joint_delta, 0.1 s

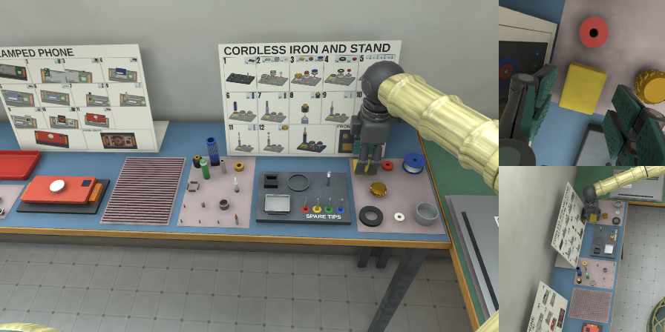R joints 107 28 68 83 -73 -78 -66, 856 -97 45, -1 1 -100, -90 -45 0, 59. Torso joints 489. Camera 181 -227 755, 54 39 -74, 52 -85 -7

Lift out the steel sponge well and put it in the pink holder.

R524505513539506485528500
